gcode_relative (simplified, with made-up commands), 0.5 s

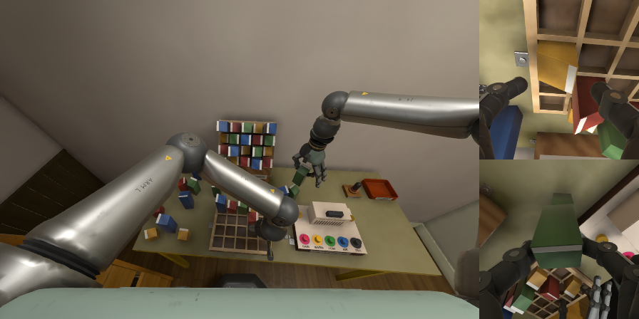R 550 -273 221, 1 1 -100, -71 -71 -1, 34, tips 0 -27 144, 23 80 144, 0 24 146, -23 79 144. L 353 -101 75, 27 -1 -96, 6 100 0, 60, tips 0 40 145, 23 -100 132, 0 -38 146, -23 -96 134. Base. Camera 134 -3 767, 66 1 -75, 1 -100 0

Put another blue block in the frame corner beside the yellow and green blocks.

T1 G91 G1 X-49.7 Y54.7 Z7.8 A0.2 B0.4 C-16.6 S19.3
T1 M100 (index) 0.0 -2.7 1.0
T2 G91 G1 X4.6 Y95.6 Z31.5 A2.9 B0.0 C1.0 S61.3
T2 M100 (index) 0.0 -1.6 -2.2
T2 M100 (ring) 0.0 -2.8 -2.6
